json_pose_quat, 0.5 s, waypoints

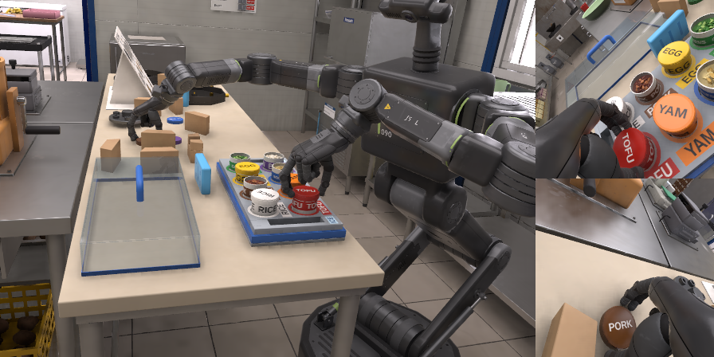R 556 -570 16, 0 0 -100, 61 -79 0, 64, tips 15 7 124, 23 86 125, 7 86 125, -10 40 66, -22 39 60. L 458 60 80, 0 0 -100, -89 46 0, 50, tips 16 -14 124, 25 -78 125, 5 -78 126, -10 -43 56, -22 -42 51. Base. Camera 1064 731 457, -56 -74 -37, -82 57 8
{"right": {"position": [0.556, -0.570, 0.016], "rotation": [0.000, -0.946, -0.324, 0.000], "gripper": 0.064, "thumb": [0.015, 0.007, 0.124], "index": [0.023, 0.086, 0.125], "middle": [0.007, 0.086, 0.125], "ring": [-0.010, 0.040, 0.066], "little": [-0.022, 0.039, 0.060]}, "left": {"position": [0.458, 0.060, 0.080], "rotation": [0.002, -0.520, 0.854, 0.000], "gripper": 0.050, "thumb": [0.016, -0.014, 0.124], "index": [0.025, -0.078, 0.125], "middle": [0.005, -0.078, 0.126], "ring": [-0.010, -0.043, 0.056], "little": [-0.022, -0.042, 0.051]}, "base": [0.000, 0.000, 0.000]}

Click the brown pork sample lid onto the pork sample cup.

{"right": {"position": [0.556, -0.569, 0.015], "gripper": 0.052, "thumb": [0.015, 0.010, 0.124], "index": [0.023, 0.079, 0.125], "middle": [0.007, 0.076, 0.125], "little": [-0.021, 0.039, 0.060]}, "left": {"position": [0.451, 0.076, 0.103], "gripper": 0.057, "thumb": [0.016, -0.009, 0.124], "index": [0.025, -0.082, 0.125], "middle": [0.004, -0.083, 0.126], "ring": [-0.010, -0.043, 0.055], "little": [-0.021, -0.041, 0.052]}}
